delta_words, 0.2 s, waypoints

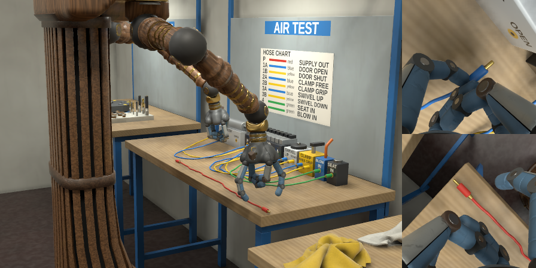R 211 571 1771, 8 98 -16, -45 18 88, 0, tips 0 35 114, 65 0 179, 0 -8 138, -65 0 179. L 104 588 2670, 18 98 10, 87 -21 45, 0, tips 0 -34 115, 11 -2 159, 0 7 140, -12 -1 159. Base. Camera 628, 0 20 98, 100 0 0

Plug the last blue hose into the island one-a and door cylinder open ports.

R right 0t500499506i500500500m500494493r500500500 L right 7 down 3 away 4 tipleft 1t500501503i494499496m500504494r506501496 B500500500
